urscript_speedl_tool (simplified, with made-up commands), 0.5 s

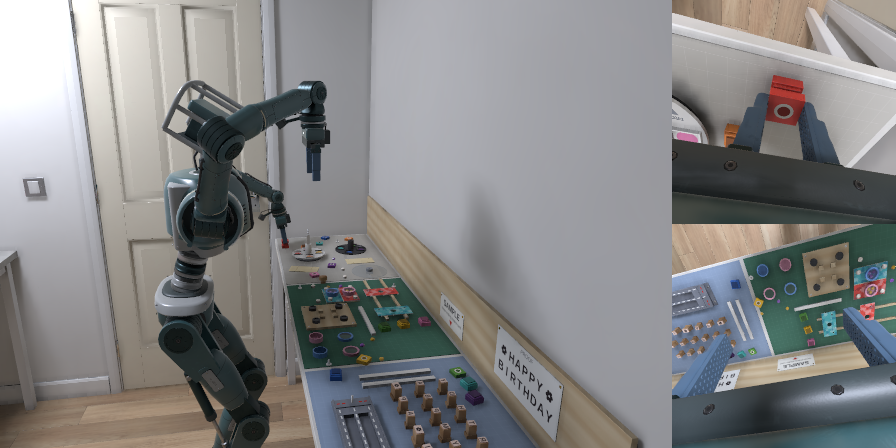R -62 238 1341, 0 100 0, -18 0 98, 110. L -240 709 2220, 17 99 4, -19 -1 98, 31. Base. Camera 1551, 0 27 96, 100 0 0

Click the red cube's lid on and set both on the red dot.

right: speedl(in_tool([0.000, 0.000, 0.000, 0.00, 0.00, 0.00]), a=5)
right: rq_move(0)
left: speedl(in_tool([0.005, 0.000, 0.025, 0.00, 0.00, 0.00]), a=5)
left: rq_move(255)
set_base([0.000, 0.000, 0.000])
